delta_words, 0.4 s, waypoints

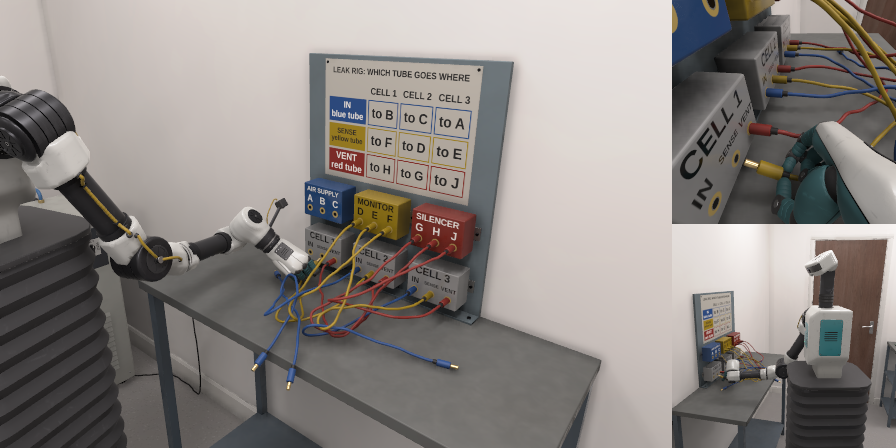R -62 613 1229, 40 79 46, 70 5 -71, 0, tips 17 37 106, 19 57 107, 7 45 63, -10 42 56, -22 42 51. Base. Camera 636, 0 36 93, 100 -1 0

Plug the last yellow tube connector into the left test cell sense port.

R right 1 up 1 away 2 cw 1 open 1t501504498i501496498m500500500r500500500l500500500 B500500500
